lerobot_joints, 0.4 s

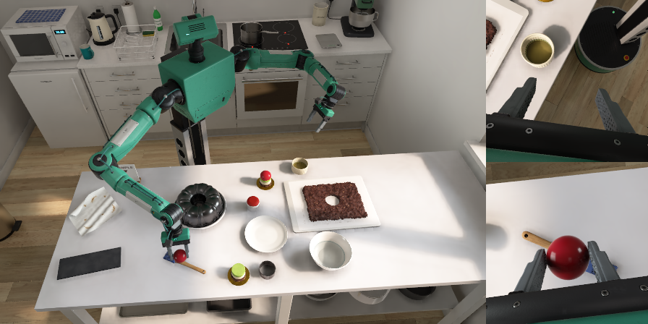R joints 44 74 -55 91 62 -68 54, 585 -604 109, 28 -19 -94, -59 -81 -1, 55. L joints 63 63 -62 96 108 -91 -82, 547 334 220, -19 -46 -87, -92 40 -1, 80. Torso joints 795. Base. Camera 1311 -909 1443, -50 47 -73, 71 71 -2
{"right_j1.pos": 43.9, "right_j2.pos": 74.2, "right_j3.pos": -55.0, "right_j4.pos": 90.5, "right_j5.pos": 62.5, "right_j6.pos": -67.6, "right_j7.pos": 54.4, "right_grip.pos": 50, "left_j1.pos": 63.2, "left_j2.pos": 62.5, "left_j3.pos": -61.9, "left_j4.pos": 95.8, "left_j5.pos": 108.0, "left_j6.pos": -90.7, "left_j7.pos": -82.3, "left_grip.pos": 73, "t1.pos": 795.4, "forward.pos": 0.0, "left.pos": 0.0, "turn_left.pos": 0.0}

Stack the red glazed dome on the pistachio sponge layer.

{"right_j1.pos": 50.9, "right_j2.pos": 61.0, "right_j3.pos": -54.9, "right_j4.pos": 83.1, "right_j5.pos": 58.2, "right_j6.pos": -73.1, "right_j7.pos": 47.1, "right_grip.pos": 49, "left_j1.pos": 63.2, "left_j2.pos": 62.6, "left_j3.pos": -61.8, "left_j4.pos": 95.9, "left_j5.pos": 108.0, "left_j6.pos": -90.7, "left_j7.pos": -82.4, "left_grip.pos": 73, "t1.pos": 795.5, "forward.pos": 0.0, "left.pos": -0.1, "turn_left.pos": 0.0}
